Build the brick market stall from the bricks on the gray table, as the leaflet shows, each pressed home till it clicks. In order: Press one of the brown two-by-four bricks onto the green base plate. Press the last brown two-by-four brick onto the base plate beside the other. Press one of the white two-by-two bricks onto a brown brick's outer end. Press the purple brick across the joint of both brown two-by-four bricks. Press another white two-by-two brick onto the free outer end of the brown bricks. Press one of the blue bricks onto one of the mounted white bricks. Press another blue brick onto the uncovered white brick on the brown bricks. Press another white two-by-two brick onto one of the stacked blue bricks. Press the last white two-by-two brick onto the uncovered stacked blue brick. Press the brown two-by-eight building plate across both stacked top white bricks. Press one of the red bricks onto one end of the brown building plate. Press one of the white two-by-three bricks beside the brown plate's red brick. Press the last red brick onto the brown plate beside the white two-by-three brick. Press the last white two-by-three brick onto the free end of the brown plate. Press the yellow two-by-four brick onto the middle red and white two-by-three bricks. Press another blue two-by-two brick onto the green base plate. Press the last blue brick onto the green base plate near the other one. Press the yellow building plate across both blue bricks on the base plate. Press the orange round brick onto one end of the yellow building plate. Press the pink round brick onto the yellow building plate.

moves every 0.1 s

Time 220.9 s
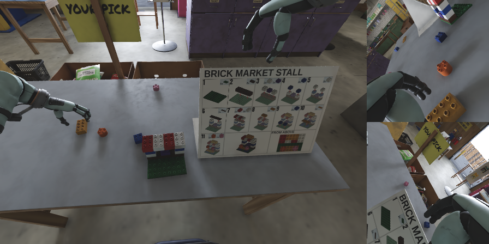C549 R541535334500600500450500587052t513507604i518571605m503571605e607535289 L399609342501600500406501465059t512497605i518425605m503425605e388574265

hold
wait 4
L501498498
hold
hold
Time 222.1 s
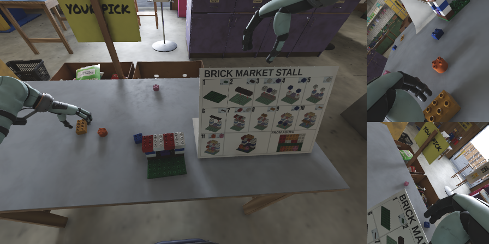C549 R541535334500600500450500587052t513507604i518571605m503571605e607535289 L399614342500600500406500465051t513493605i518431605m503429605e389576265

L500503499t500496500i500505500m500505500
Lt500496500i500505500m500505500
Lt500496500i500505500m500505500
Lt500496500i500505500m500505500
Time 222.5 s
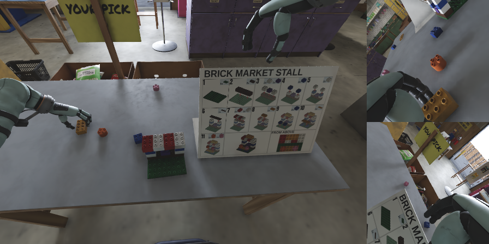C549 R541535334500600500450500587052t513507604i518571605m503571605e607535289 L399615342500600500406500465040t513489605i518437605m503435605e389576265

Lt500496500i500505500m500505500
Lt500496500i500504500m500505500
Lt500495500i500504500m500505500
Lt500495500i500504500m500505500
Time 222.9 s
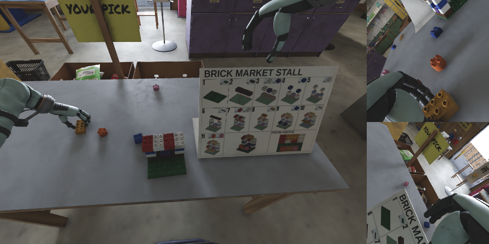C549 R541535334500600500450500587052t513507604i518571605m503571605e607535289 L399615342500600500406500465030t513485605i518442605m503441605e389576265

Lt500499500i500505500m500505500
Lt501490498i499505499m500503499
Lt502479495i499511497m501505498
Lt502471490i499515494m501507496
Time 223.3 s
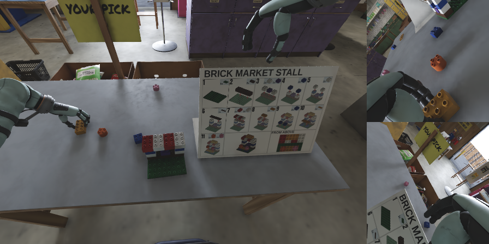C549 R541535334500600500450500587052t513507604i518571605m503571605e607535289 L399615342500600500406500465027t513483604i518444605m504443606e389576265

Lt502473491m500508496
Lt502472491i499518493m500511496
hold
L502496498500499500500
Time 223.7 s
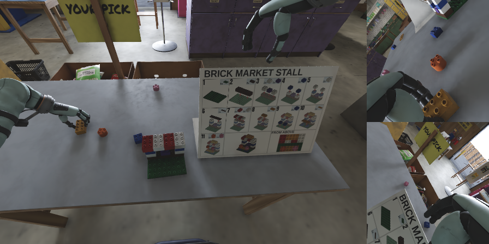C549 R541535334500600500450500587052t513507604i518571605m503571605e607535289 L399615342500600500406500465026t513482604i517444605m503443605e389576265

L505485497500498500500
L511472496500495500500
L524464491499489501500
L537462487497483501500
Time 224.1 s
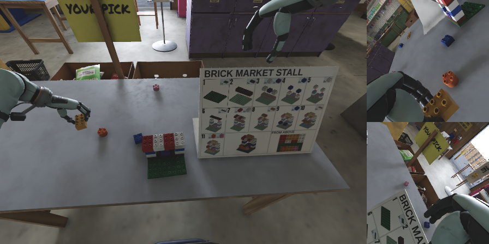C549 R541535334500600500450500587052t513507604i518571605m503571605e607535289 L407603339499600499412498453026t513482604i517444605m503443605e385574261

L547465484497479500500
L552470483497477499500e493494494
L555474482497476499500e497492501
L557477482496475499500e501488508
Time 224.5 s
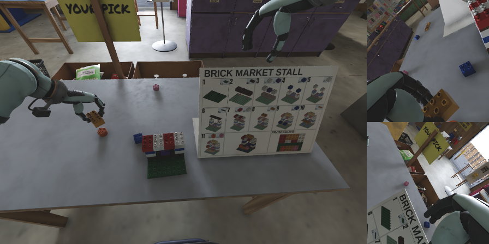C549 R541535334500600500450500587052t513507604i518571605m503571605e607535289 L430591332499600494434495425026t513482604i517444605m503443605e381570258

L557480482496474498500e506486515
L557482481497474498500e511485522
L557482481497475498500e517483530
L557482482497474498500e525479536
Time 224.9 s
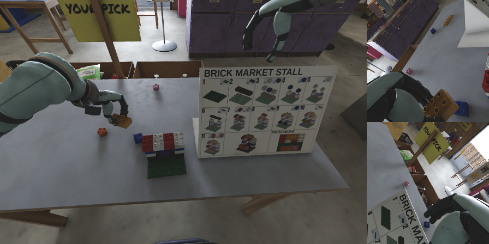C549 R541535334500600500450500587052t513507604i518571605m503571605e606535289 L455583325505599489468491406026t513482604i517444605m503443605e385562267

L557483482497474497500e532476538
L556484481497475497500e539471538
L551490482497476497500e541472535
L543498485498479497500e539478527
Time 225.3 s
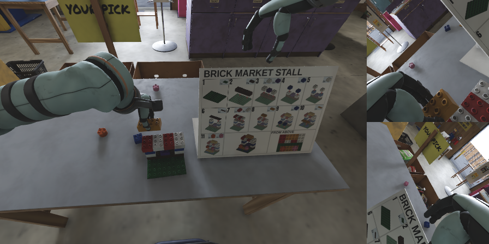C549 R541535334500600500450500587052t513507604i518571605m503571605e606535289 L479579317512599489505488401026t513482604i517444605m503443605e400550284

L528509490499487498500
L514514494499493499500
L505510496
L500502498t501473491
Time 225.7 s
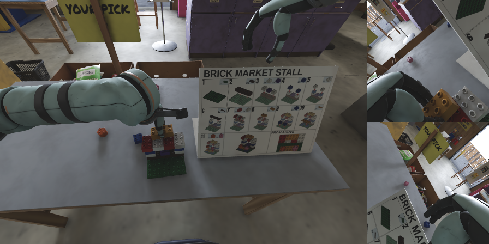C549 R541535334500600500450500587052t513507604i518571605m503571605e606535289 L485584316514598489514487402026t513482604i517444605m503443605e409548288

hold
hold
hold
hold
L499499499
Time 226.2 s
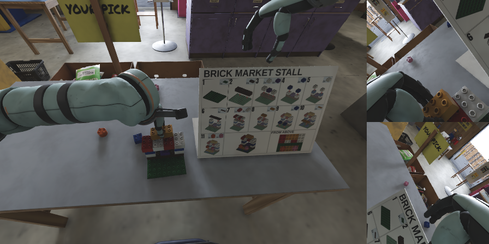C549 R541535334500600500450500587052t513507604i518571605m503571605e606535289 L485584316514598489514487402026t512482604i517444605m503443605e408548288

L498499499
hold
hold
hold
L500502499499501500500
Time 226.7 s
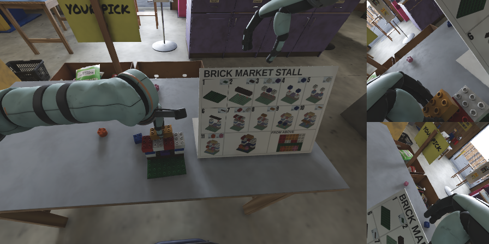C549 R541535334500600500450500587052t513507604i518571605m503571605e606535289 L485584316514598489514487402026t512482604i517444605m503443605e408548288

L500505499498501500500
L500504499
L500501499
L500500498
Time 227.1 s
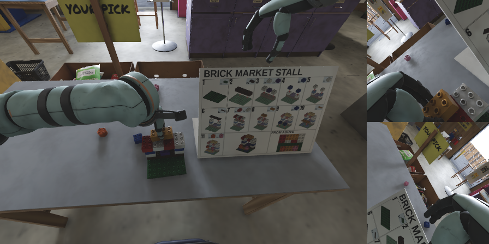C549 R541535334500600500450500587052t513507604i518571605m503571605e606535289 L485586316514598487513485402026t512482604i517444605m503443605e408550288

L501499497
L502499497
L502499497501500501500
L502499497504500504500
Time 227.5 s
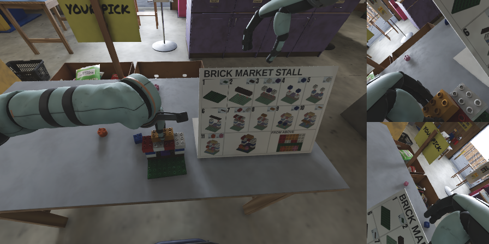C549 R541535334500600500450500587052t513507604i518571605m503571605e606535289 L486587315513598487513486402026t512482604i517444605m503443605e409550289

L503500496507500507500
L503501496509499508500
L503501496509499508500
L502501497505500505500
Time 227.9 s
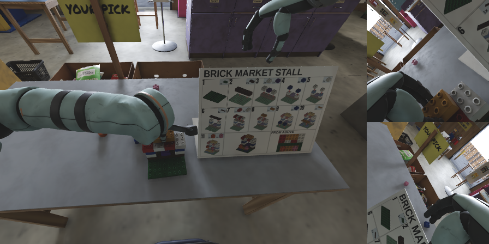C549 R541535334500600500450500587052t513507604i518571605m503571605e606535289 L487587314502600500515499401026t512482604i516444605m503443605e415545291

L500502498
hold
L500502499
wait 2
Lt503468488i501521493m500512496
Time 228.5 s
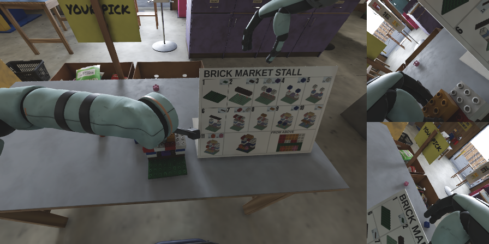C549 R541535334500600500450500587052t513507604i518571605m503571605e606536289 L487588314500600501515501401026t512482604i516444605m503443605e416545292

L499503499t504460482i500526489m501515494
L499504499t505459480i499527488
L500506499t504458480m501515494
L500510499m500516493
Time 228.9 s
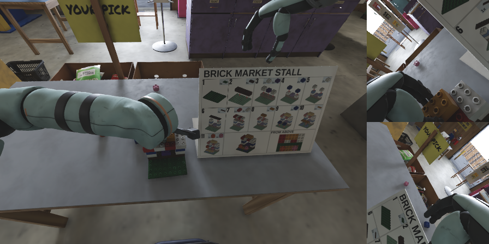C549 R541535334500600500450500587052t513507604i518571605m503571605e606536290 L487588315500600501515501401025t512481604i518444605m504444605e415545292

L499513499t505459480e499517499
L499512499t506458479
hold
hold
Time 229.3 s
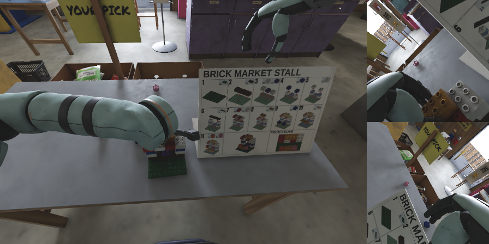C549 R541535335500600500450500587052t513507604i518571605m503571605e606536290 L487589315500600502515502401025t511481604i517444605m502444605e415548292

L499503499t504467487i500521492m501512496
L499498499t501488497i500507498m501504499
L499497499t500501500i499500500m500499500
Li499498500
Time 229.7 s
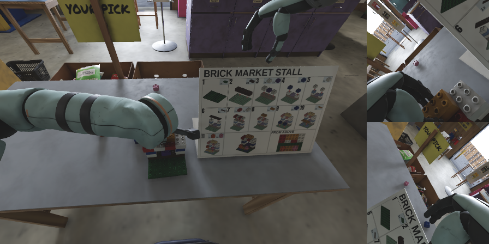C549 R541535334500600500450500587052t513507604i518571605m503571605e606536289 L487588314500600500515500401028t512484604i517444605m503443605e415546291

L500497497t500501500i500498500m499498500
L499495498t500501500i500498500m500498500
L499486504t500504500i500495500m500494500
L498477512500501500500t501509499i500489500m501489500
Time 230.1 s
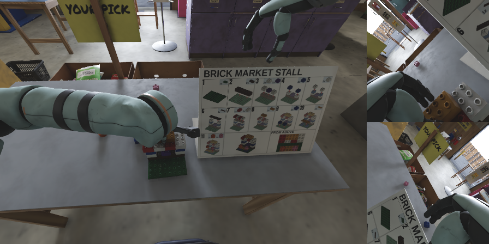C549 R541535334500600500450500587052t513507604i518571605m503571605e606535289 L487586315500600501515501401034t512486604i517440605m502440605e415544292

L496474526500502500500t501508500i500489500m501489500
L494475539500503500500t501505500e497509499
L492479548500505500500
L491484552501505500500
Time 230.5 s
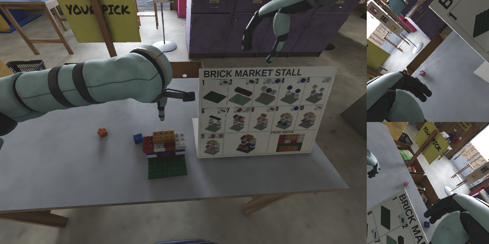C549 R541535334500600500450500587052t513507604i518571605m503571605e606536289 L484575332500600499510499400051t513493604i517430605m503429605e415545291

L491487553501505500500t500499500
L491490553501506500500i501499500
L491492552502506499500
L491494549502506499500
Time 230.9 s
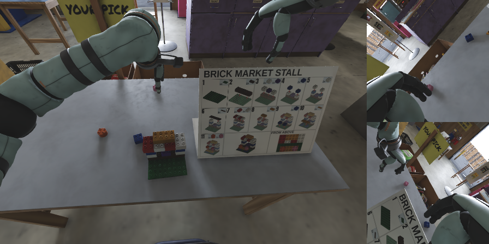C549 R541535334500600500450500587052t513507604i518571605m503571605e606536289 L480571355500600499501499400051t513492604i518429605m503429605e420548293

L492496542502506500500
L493497533502505500500
L495498517502503500500
L498499504
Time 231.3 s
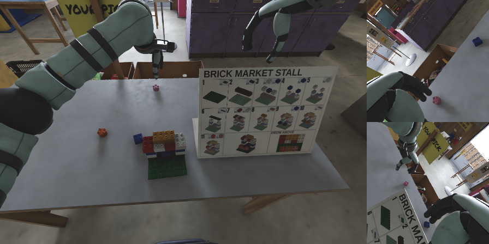C549 R541535334500600500450500587052t513507604i518571605m503571605e606535289 L477570370500600499494499400051t513492604i518429605m503429605e426548294

hold
hold
hold
B507496493
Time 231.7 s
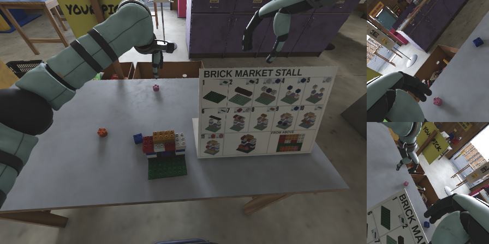C549 R541535334500600500450500587052t513507604i518571605m503571605e606536289 L477570370500600500494500400051t513492604i518429605m503429605e426548295

B518490482
B530484472
B540479463
B546475456
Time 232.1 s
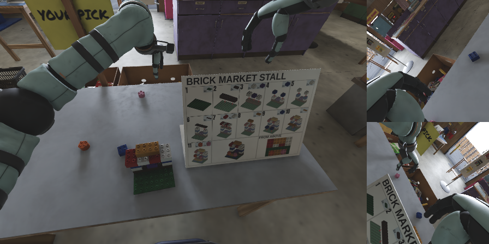C549 R541535335501600500450500587052t513507604i518571605m503571605e609536292 L478570371501600501494501400051t513492604i518429605m503429605e430548301

B548473453
B548474454
B544476457
B536480465
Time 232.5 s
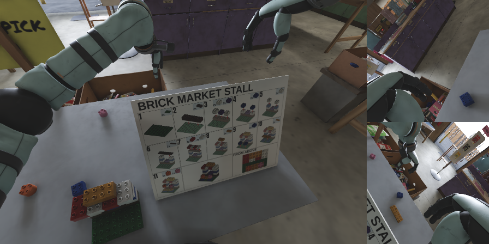C550 R541535334500600500450500587052t513507604i518571605m503571605e606535288 L477570370500600500494500400051t513492604i518429605m503429605e426548294

B525486475
B513493487
hold
hold
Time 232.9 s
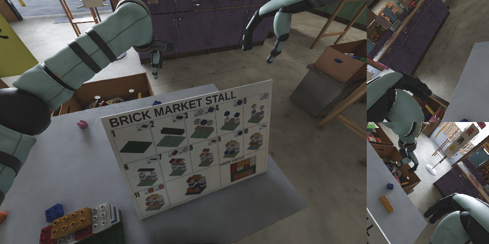C550 R541535333500600500450500587052t513507604i518571605m503571605e606535287 L477570369500600500494500400051t513492604i518429605m503429605e424548293

hold
hold
hold
hold
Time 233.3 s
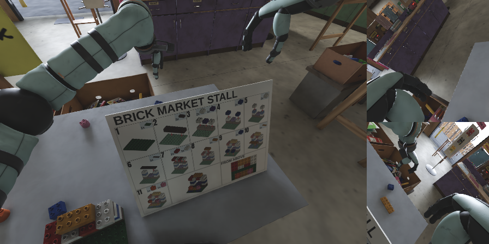C549 R541535334500600500450500587052t513507604i518571605m503571605e606536289 L477570370500600500494500400051t513492604i518429605m503429605e426548295

hold
hold
hold
L499499501
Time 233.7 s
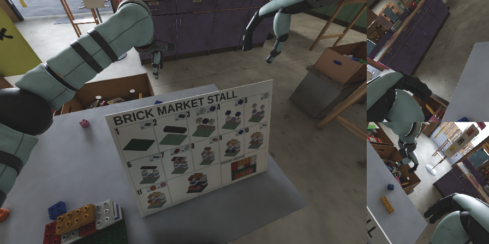C549 R541535334500600500450500587052t513507604i518571605m503571605e606536289 L477570370500600501494501400051t513492604i518429605m503429605e426548295

L496502511500503500500
L493507521500506500500
L490523520500509500500
L488540514500511500500
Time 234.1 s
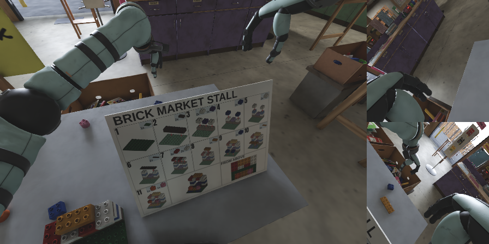C549 R541535334500600500450500587052t513507604i518571605m503571605e606536289 L475573377500600500488500401051t513492604i518429605m503429605e429550295

L490550504501509500500
L493552496501507500500
L495548493
L497541494500502500500
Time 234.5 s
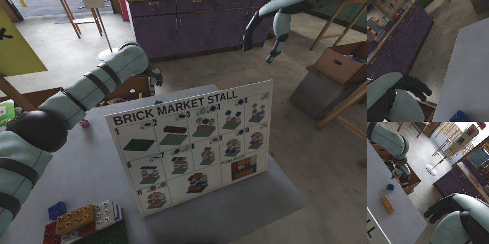C549 R541535334500600500450500587052t513507604i518571605m503571605e606535289 L472598378500600500475500403051t513492604i518429605m503429605e427562293

L498532496
L499523497
L499511498
hold
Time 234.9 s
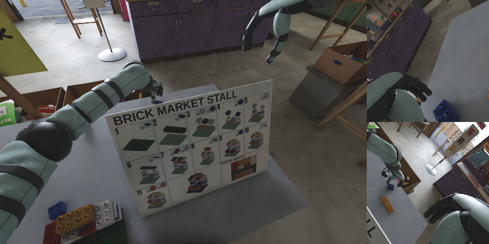C549 R541535334500600500450500587052t513507604i518571605m503571605e606535289 L471609377500600500474499403051t513492604i518429605m503429605e427568291

hold
L500498498
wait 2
L499507498t500494500i500505500m500505500
L499515498
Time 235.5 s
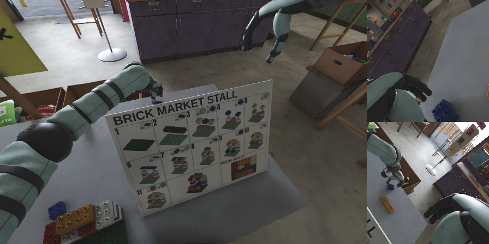C549 R541535334500600500450500587052t513507604i518571605m503571605e606536289 L471611377499600499474499403049t513491604i518430605m503430605e427569291

L500513498i500505500m500505500
L500507498501499499500t500496500i500505500m500505500
L499503498t500496500i500505500m500505500
L499500498500500500500t500496500i500505500m500505500
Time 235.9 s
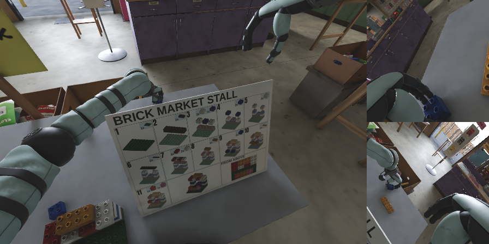C549 R541535334500600500450500587052t513507604i518571605m503571605e606536289 L471616377500600500475500403038t513486604i518436605m503436605e427571290

Lt500496500i500505500m500505500
Lt500496500i500505500m500505500
Lt500496500i500505500m500505500
Li500502500m500501500
L499498499t501486497i499508498m500503499
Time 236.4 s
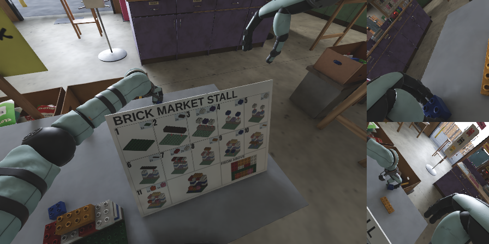C549 R541535334500600500450500587052t513507604i518571605m503571605e606536289 L471616377500600500474500403029t513483605i518442606m503442606e428571290

Lt502476492i499514495m500507497
L499496498t502473491i499516495m501509497
L497484498t502473491i499518494m501510496
L494469497
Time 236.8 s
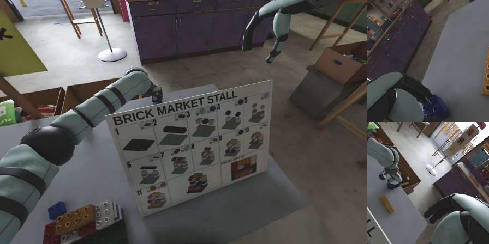C549 R541535334500600500450500587052t513507604i518571605m503571605e606536289 L471613377500600500474500403026t513480604i517442605m504442605e427570290

L492455495500501500500e488479503
L491445494m500510497
L491439492501502500500
L491438490501503500500
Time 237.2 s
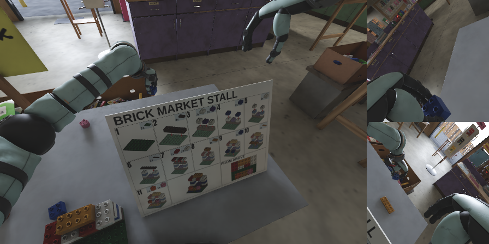C549 R541535334500600500450500587052t513507604i518571605m503571605e606536289 L467591375500600501473501404026t513481604i517442605m503442605e420560291

L490438488500503501500
L490438487500503501500
L488439485501504501500
L486440482501505500500
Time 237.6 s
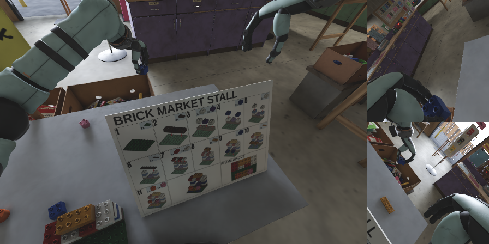C549 R541535334500600500450500587052t513507604i518571605m503571605e606536289 L463564370499600503468502405026t513481604i517442605m503442605e414548291

L482442478501506500500
L477446475502507501500
L470454471502508501500
L463464467502509501500
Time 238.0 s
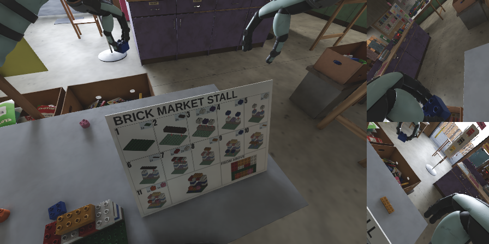C549 R541535334500600500450500587052t513507604i518571605m503571605e606536289 L453542359498600507458505409026t513481604i517442605m503442605e405537286

L457480466502510501500
L454496467501510501500
L459507472501508500500
L469510479501505500500
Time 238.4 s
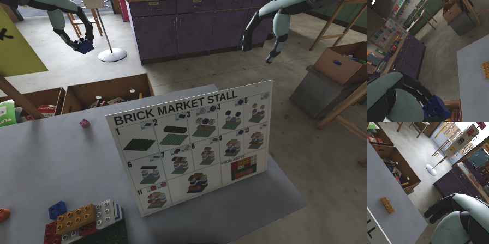C549 R541535334500600500450500587052t513507604i518571605m503571605e607536289 L435539346498599511446508416026t513481604i517442605m503442605e389540274

L483507488499503500500
hold
hold
hold
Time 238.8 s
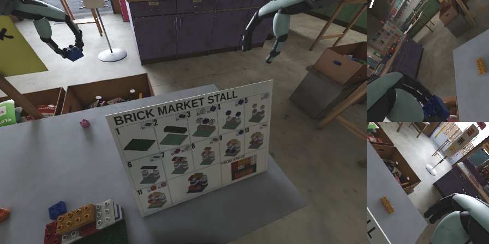C549 R541535334500600500450500587052t513507604i518571605m503571605e607536289 L431541343498599511444508418026t513481604i517442605m503442605e385541270

hold
hold
B497499500
B486496500
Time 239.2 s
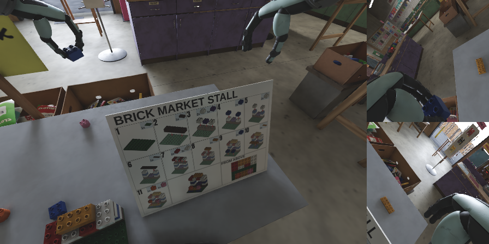C549 R541535334500600500450500587052t513507604i518571605m503571605e607536289 L431541343498599510444508418026t513481604i517442605m503442605e386541269

B472493500
B460490501
B451487501
B446486500
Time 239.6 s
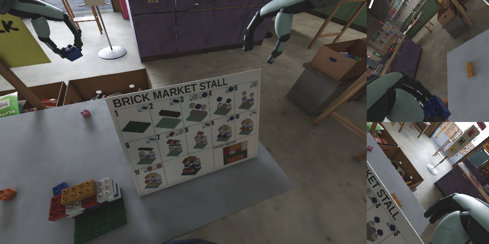C549 R541535333500600500450500587052t513507604i518571605m503571605e607535288 L431540342498599510444508418026t513481604i517442605m503442605e385540269

B446486500
L500501503500500500500t501473491i501517495 B449487501
B457489501
B468491500
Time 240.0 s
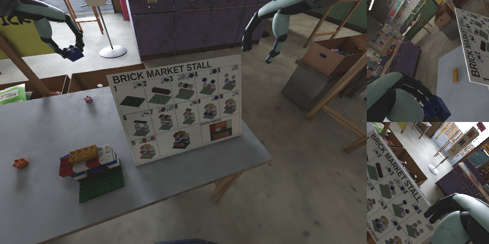C549 R541535334500600500450500587052t513507604i518571605m503571605e607536288 L430540343498599511444508418026t512481604i518443605m503442605e386541269

B482495500
L499501503
hold
hold
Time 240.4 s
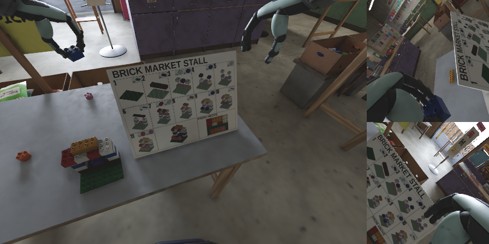C549 R541536335500600500450500587052t513507604i518571605m503571605e606536290 L430541344498599510444508418026t511481604i519443605m503442605e385541271

hold
Lt504473490i498516495
hold
hold
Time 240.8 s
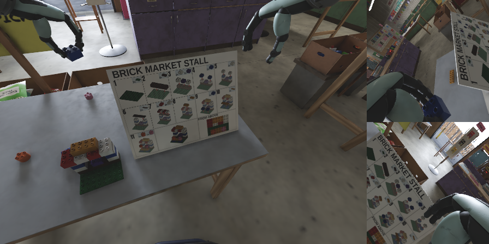C549 R541535334500600500450500587052t513507604i518571605m503571605e606536289 L431540343498599511444508418026t512481604i518443605m503442605e385541270

hold
hold
hold
L498495485501506500500
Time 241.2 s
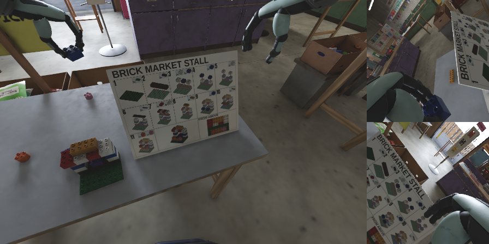C549 R541535334500600500450500587052t513507604i518571605m503571605e607536289 L431541343498599510444508418026t512480604i518442605m503442605e385541270

L495493470501512500500
L492495458501517500500
L491499450502520500500
L491507447502520499500e478511463
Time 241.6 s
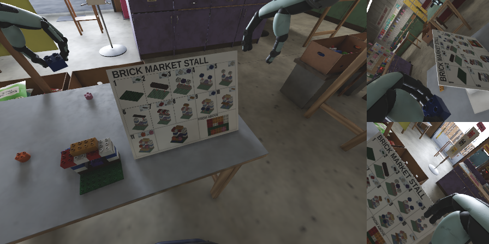C549 R541535334500600500450500587052t513507604i518571605m503571605e607536289 L428540326501599514426510434026t512480604i518442605m503442605e377542258

L492514446501518499500e480516461
L494523448501515499500
L496530452501513500500
L498536457500510500500e492535465
